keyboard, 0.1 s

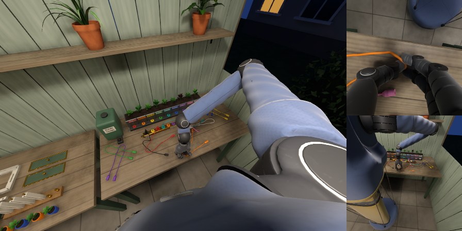R 70 862 362, 2 100 -1, -87 1 -48, 0, tips 0 -9 176, 15 3 178, -15 7 178. Base. Camera 1735, 0 75 66, 100 0 0

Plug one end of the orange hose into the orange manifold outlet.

> a1 f2 s1 thumb 0 -7 3 index 0 8 2 middle 0 7 2
